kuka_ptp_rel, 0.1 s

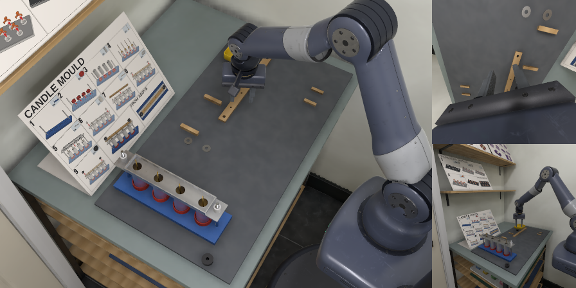R joints 7 44 80 -4 53 50, 560 -74 140, 4 -6 -100, 82 57 0, 40. Torso joints 588. Base. Camera 102 642 1166, 34 -44 -83, -79 -62 1

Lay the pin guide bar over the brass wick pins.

PTP_REL {A1 1.96, A2 2.83, A3 -2.94, A4 0.83, A5 0.29, A6 1.19}
